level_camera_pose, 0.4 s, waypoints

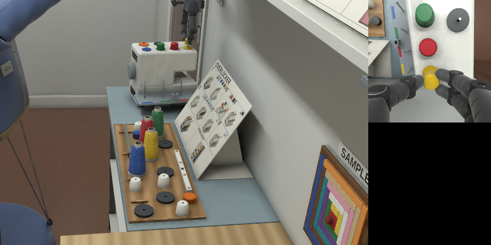R 67 618 2021, -1 100 0, -17 0 98, 19, tips 0 -21 176, 15 19 178, -15 21 177. Base. Camera 905, 3 45 89, 100 -8 0
R517654755499600500483500598019t500500500i500500500m500500500 B500500500

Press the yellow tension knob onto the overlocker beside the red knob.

R517655755499600500483500598004t500513495i500490497m500489496
